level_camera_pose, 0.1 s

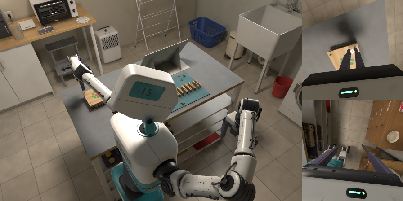R 333 893 574, 0 100 0, 52 0 -86, 128. L -548 1149 1274, 1 100 -1, -37 1 93, 16. Base. Camera 2132, -3 72 70, 100 4 0
R583723393500600500552500414128 L363787569501600499463501593016 B500500500

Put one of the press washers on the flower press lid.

L359789570500600500453500588014
